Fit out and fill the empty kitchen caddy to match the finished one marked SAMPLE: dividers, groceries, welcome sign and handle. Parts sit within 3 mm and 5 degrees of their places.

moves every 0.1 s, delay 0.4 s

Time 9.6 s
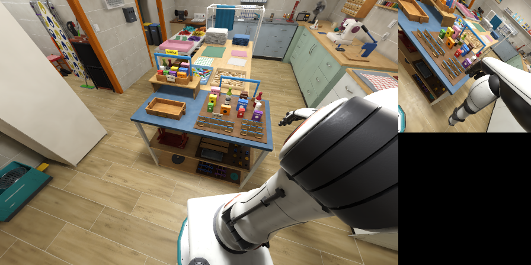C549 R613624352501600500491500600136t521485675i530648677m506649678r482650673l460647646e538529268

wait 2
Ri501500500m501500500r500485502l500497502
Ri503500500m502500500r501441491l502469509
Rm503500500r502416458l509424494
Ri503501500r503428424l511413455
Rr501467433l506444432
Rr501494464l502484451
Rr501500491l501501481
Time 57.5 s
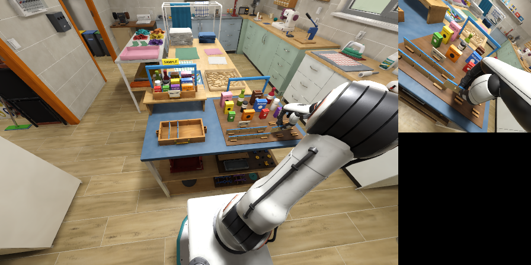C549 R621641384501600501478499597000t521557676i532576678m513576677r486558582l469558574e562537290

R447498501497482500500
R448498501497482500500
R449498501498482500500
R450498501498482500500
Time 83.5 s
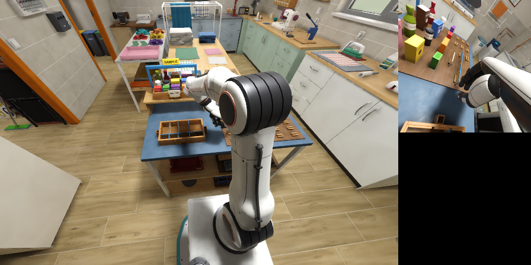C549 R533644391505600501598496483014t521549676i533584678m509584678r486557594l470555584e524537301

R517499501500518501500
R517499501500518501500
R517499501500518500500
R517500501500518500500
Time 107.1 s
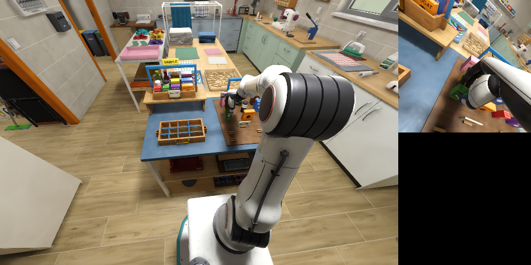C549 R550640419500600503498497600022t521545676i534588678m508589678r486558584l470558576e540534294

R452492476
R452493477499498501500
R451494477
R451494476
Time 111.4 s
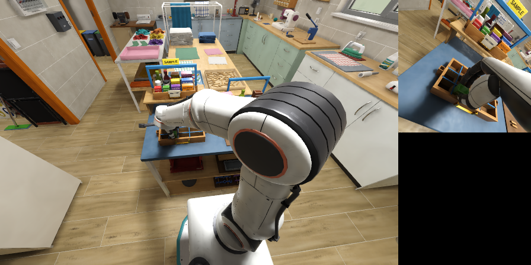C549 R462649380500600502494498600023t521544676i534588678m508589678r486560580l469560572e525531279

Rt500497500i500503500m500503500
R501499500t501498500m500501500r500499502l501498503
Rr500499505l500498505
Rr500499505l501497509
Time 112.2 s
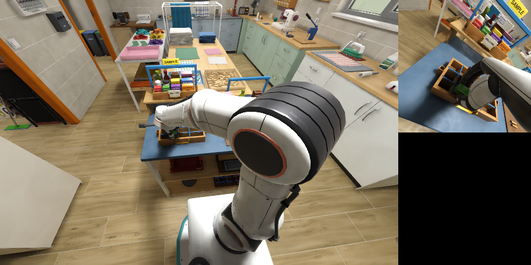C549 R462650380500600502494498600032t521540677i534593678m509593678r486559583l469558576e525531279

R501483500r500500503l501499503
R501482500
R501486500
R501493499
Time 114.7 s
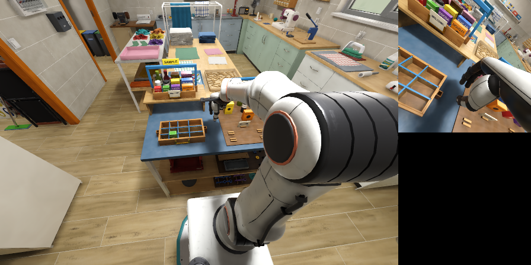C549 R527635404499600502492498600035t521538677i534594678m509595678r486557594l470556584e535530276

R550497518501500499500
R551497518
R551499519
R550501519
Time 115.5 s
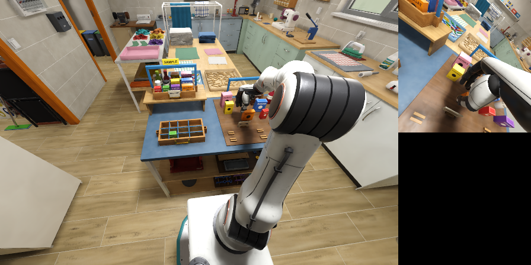C549 R572634420499600501490499600035t521538677i534594678m509595678r486557594l470556584e545535295

R508506502
hold
hold
hold
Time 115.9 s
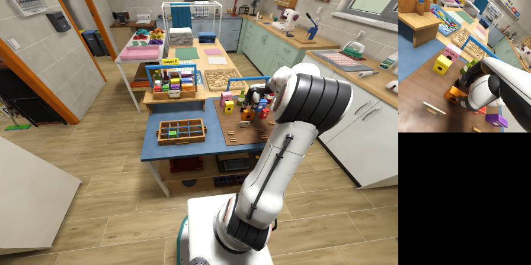C549 R588638426499600501490499599035t521538677i534594678m509595678r486557594l470556584e553540305

hold
hold
R499499498
R498499498
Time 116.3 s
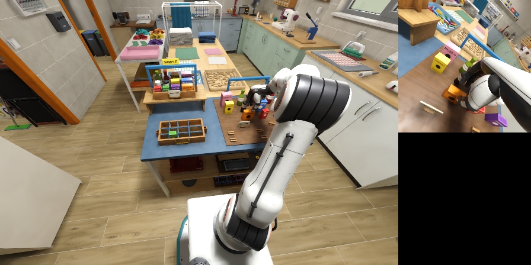C549 R590639427500600502490498599035t521538677i534594678m509595678r486557594l470556584e554541306

hold
hold
hold
R500504498
R500510498
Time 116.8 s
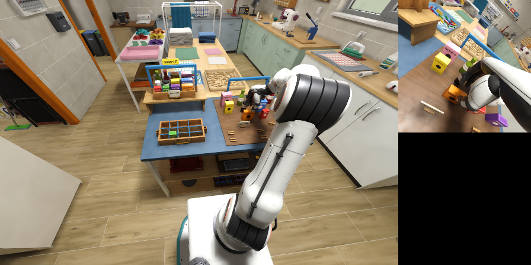C549 R589639426500600502490498599035t521538677i534594678m509595678r486557594l470556584e554541306

R499515498
R499515499500501500500
R500514499
R500510499
hold
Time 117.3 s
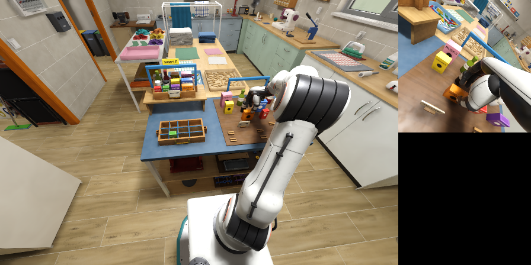C549 R589642426500600502490498599035t521538677i534594678m509595678r486557594l470556584e554541306

R499500499
hold
hold
Rt500503500i500496500m500498500
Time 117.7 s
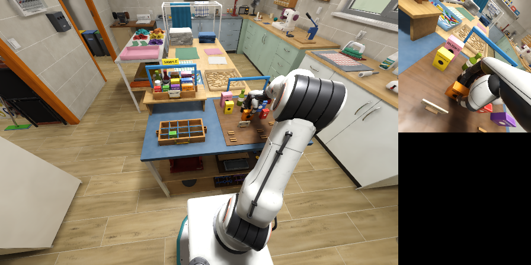C549 R589648426500600502491498600035t521538677i534594678m509595678r486557594l470556584e555542308

Rt500506500i500494500m500495500
Ri500494500
Rt500505500i500493500m500495500
Rt500499500i500498499m500495500
hold
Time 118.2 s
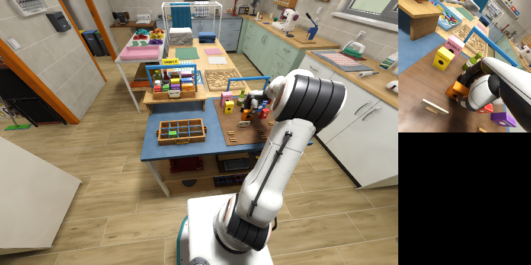C549 R589648426500600502491498600035t521538677i534594678m509595678r486557594l470556584e555542308

Rt501505499i499495499m500499500
Rt501515497i499492499m500498499r500501497l501500498
Rt502522494i498489497m500494497r500500496l501501496
Rt502522493i498488496m500492496r500500496
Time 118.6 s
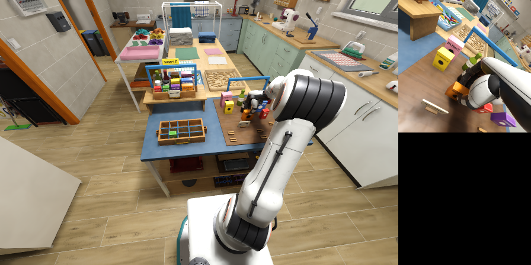C549 R589648426500600502491498600025t521542677i534588679m509589678r486557594l470556584e555542308

R500498498t502522494i498486496m500490496r500500496l501501496
R499489496t502521494r500500496l501501497
R495478492r500500496l501501497
R485469486r499501496l500501497
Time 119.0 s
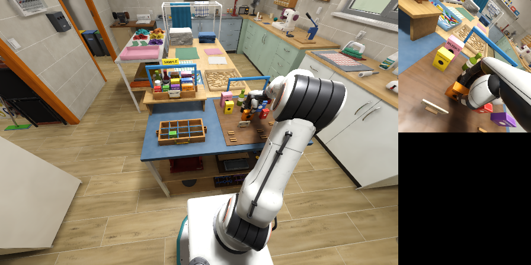C549 R589648426500600502491498600023t521544677i534587679m509589678r486557591l470556582e555542308

R474469481
R464473477t504522494i498488496r499501496l500501497
R457480476
R453486476r500501497l500501497
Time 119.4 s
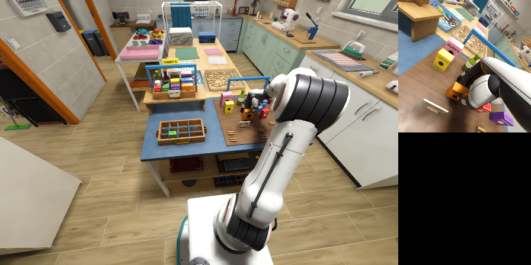C549 R588643425500600502491498600022t520544677i534586679m509588678r486557587l470557578e554541305

R451489476
R452493476r500502498
R452495477
R451495477
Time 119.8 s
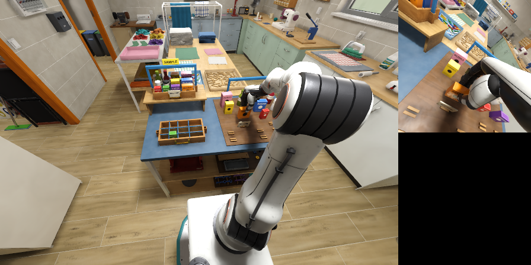C549 R574633416500600503491497600022t521544677i534586679m509588678r486558582l469559574e545534292

R450495477r499502499
R451496477
R451496477
R452496477
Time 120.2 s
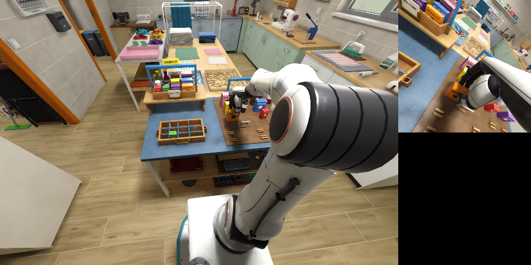C549 R553630407500600503491497600022t521544677i535586679m509588678r486560580l469559573e538530279

R450497477
R452498477
R453500478
R456503480
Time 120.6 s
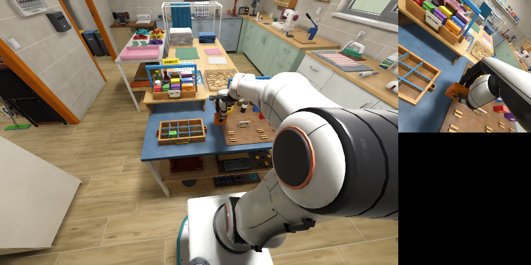C549 R532628398500600503491497600022t521544677i535586679m509588678r485561580l469559572e535529267

R461507482
R473511488
R486513493
R495510497
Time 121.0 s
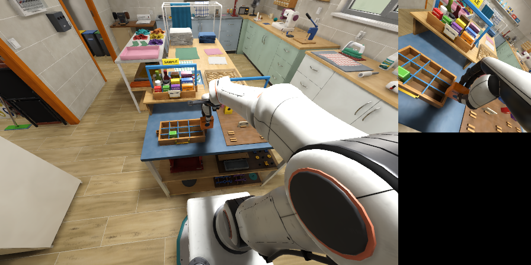C549 R510628388500600503491497600022t521544677i535586679m509588678r485561580l469559572e536529259

hold
Rt505522494m499490496
hold
hold
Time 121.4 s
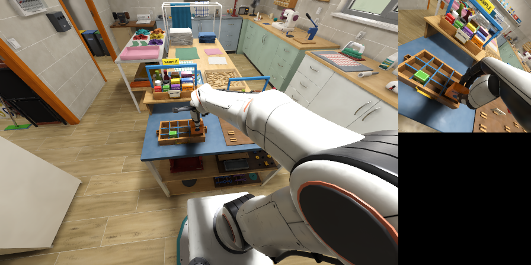C549 R498632383500600502491498600022t521544677i535586679m509588678r485561580l469559572e537529259

hold
R501499500
R502499501
hold
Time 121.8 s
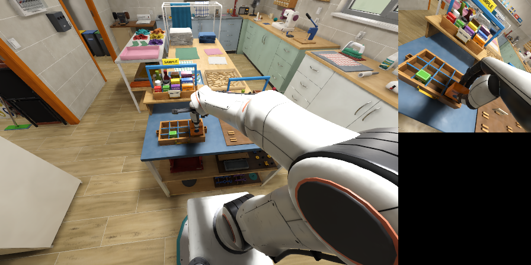C549 R497633383500600502491498600022t522543677i535587679m509588678r485561580l469559572e537529259

hold
hold
R500505500
R500512501500501500500
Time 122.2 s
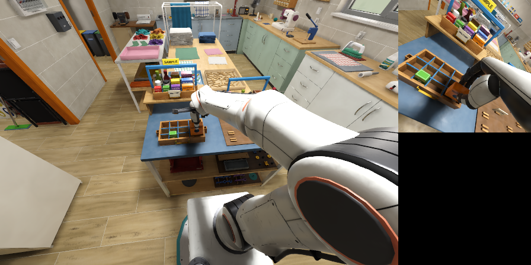C549 R498633383499600502491498600022t522543677i535587679m509587678r485561580l469559572e537529260

R500516500
R501517500
R501516500
R501516500
R501515499
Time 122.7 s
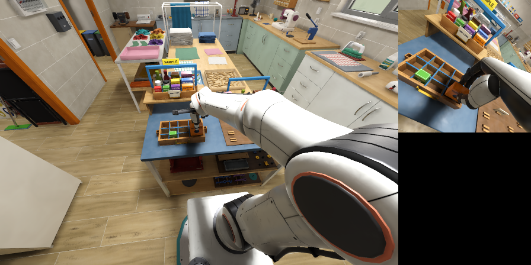C549 R497636384499600502491498600022t522543677i535587679m509587678r485561580l469559572e537529261

R501513499
R500509499
R500504499
R501501500
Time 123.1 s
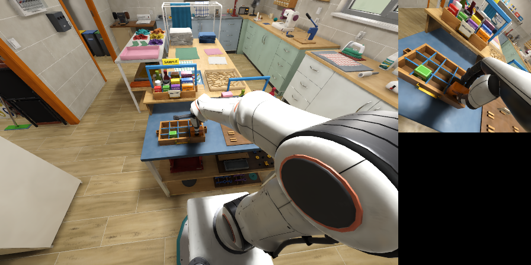C549 R497643384499600501492499600022t522543677i535587679m509587678r485561580l469559572e535529265

hold
hold
R500500499
Rt502517495i498491497m499493497
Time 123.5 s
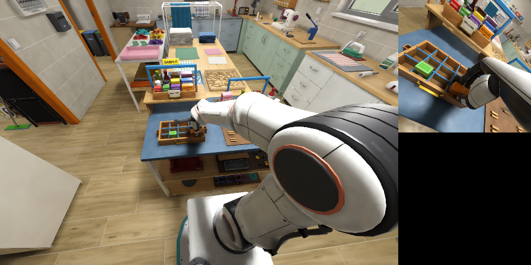C549 R497648384499600502492498600022t522543677i535587679m509587678r485561580l469559572e534529267

Rt501506499i499497499m500498499
Rt500499500i500501500m500501500
Ri500501500m500501500
Rt501498500i500502500m500501500
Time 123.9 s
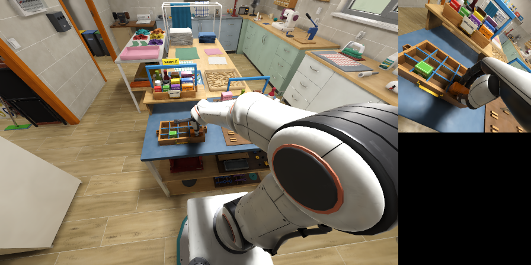C549 R497648384499600502492498600022t522543677i535587679m509588678r485561580l469559572e534529268

Rt501498500i500502500m500502500
R501500499t501495500i500506500m500505500r500499502l500499502
Rt500497500r500500505l500500504
Rt500500499i499503499m500502499r500498505l501497507
Rr500497509l501498504
Ri500499499m500499500l502496505
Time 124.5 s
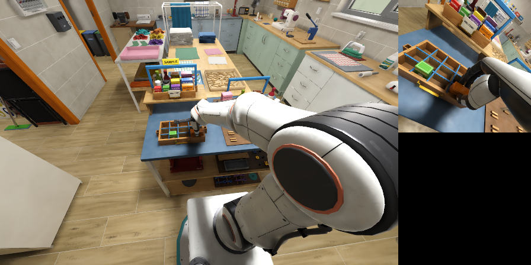C549 R497648384499600502492498600028t522541677i534590679m509590678r485561580l469559572e534529268

Ri500499500r500501505l501498504
R501498500r500500503
R500492500r500500503l500500502
R500486500r500499502l501501502
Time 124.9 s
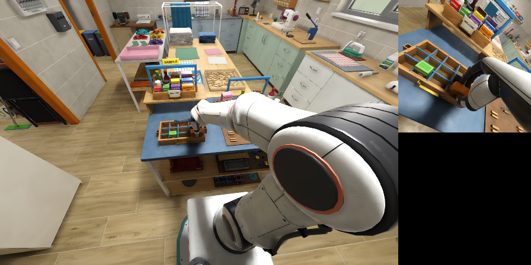C549 R497648384499600502492498600033t522539676i534594678m509594677r485559586l469557579e534529268

R500483499r500499502
R501483499
R501489500l500500501
hold
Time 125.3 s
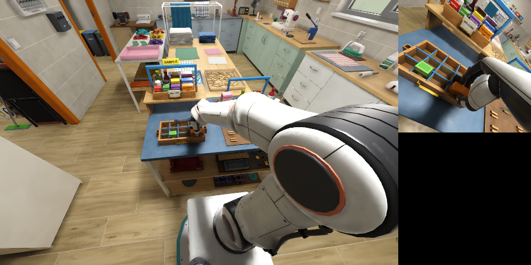C549 R498647384499600502492498600032t522540676i534593678m509593678r486558592l469555583e535529267

hold
hold
R510497503t499498501i500502500m500502500
R521494507
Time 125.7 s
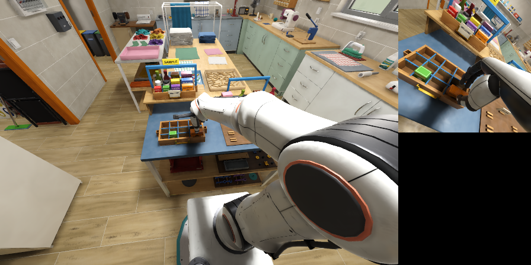C549 R497640384499600502492498600032t522540676i534593678m509593678r486557594l470556584e536529263

R532493512
R540494516500499500500
R546496518
R549497519501499500500
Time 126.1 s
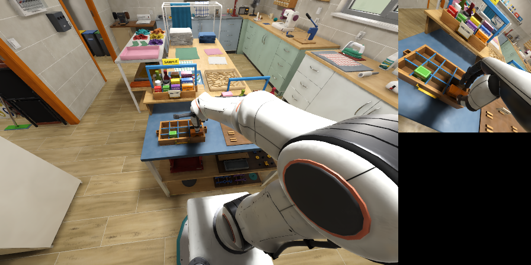C549 R499640384500600502492498600033t522539676i534593678m509593678r486557594l470555585e536529263

R550497519
R550497519501499499500
R549497518501498499500
R549498518
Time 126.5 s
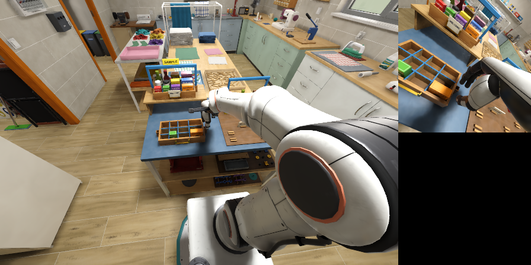C549 R515638390499600501491499600036t521538677i534595678m509595678r486557594l470555585e535529265

R548498518500499499500
R549498519500499499500
R549498519501499499500
R548498518501499499500
